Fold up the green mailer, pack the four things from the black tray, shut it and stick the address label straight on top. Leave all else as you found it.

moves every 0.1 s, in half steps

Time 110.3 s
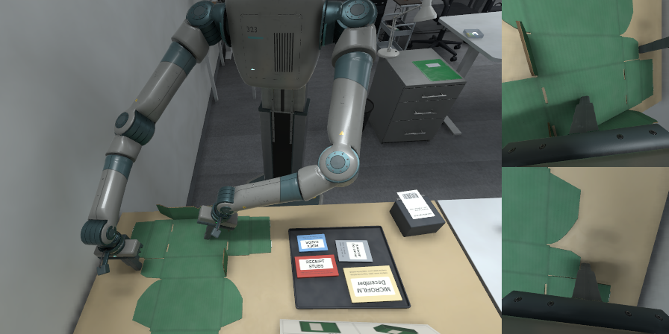C547 R378720337500600500400500503000e393622415 L438718363455589501411455503000e548629365

hold
hold
R500504500502498499500
R502502499
R511502499
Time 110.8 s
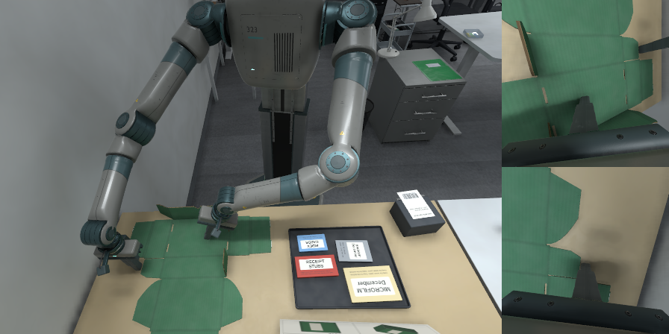C547 R378720337500600500400500502000e394622415 L438718363455589501411455503000e548629365

R518502500500498500500
R518500500
R513498500
R513484500
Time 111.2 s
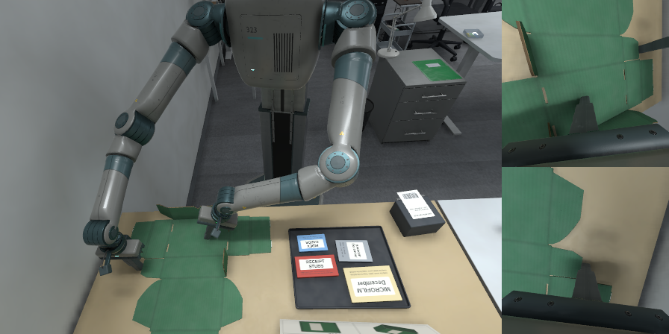C547 R379720337499600500400499502000e393623416 L438718363455589501411455503000e548629365

R516466501e477482507
R528444502
R543430501
R561430501
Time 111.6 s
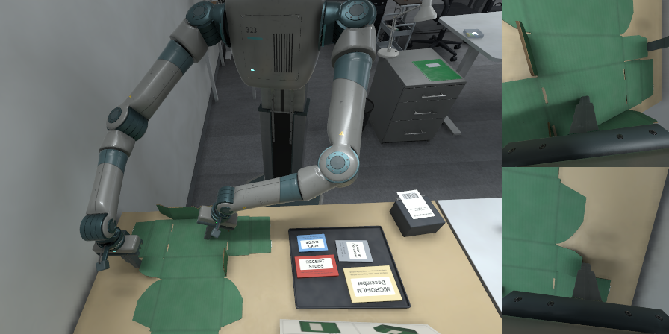C547 R382710337498600500400498502000e388619418 L438718363455589501411455503000e548629365

R578440499
R589458500
R597478498
R593498498
